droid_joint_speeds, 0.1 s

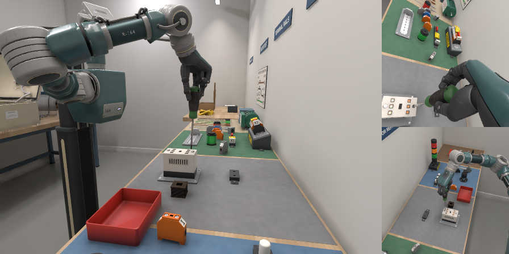R joints 107 54 -84 96 120 -74 -28, 514 -124 271, 1 2 -100, 29 96 2, 24, tips 15 26 125, 23 63 124, 6 67 125, -10 43 56, -22 42 51. Torso joints 594. Base. Camera 713 -770 302, -30 94 -19, 95 30 0

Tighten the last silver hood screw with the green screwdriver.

[-0.30, -0.56, 0.32, -0.88, 0.52, -1.17, -1.83, 0.91, 0.000, 0.000, 0.000, 0.000, 0.000, 0.000, 0.000, 0.000, 0.000, 0.000, 0.000, 0.000, 0.000, 0.000, 0.000, 0.000, 0.000, 0.000, 0.00]
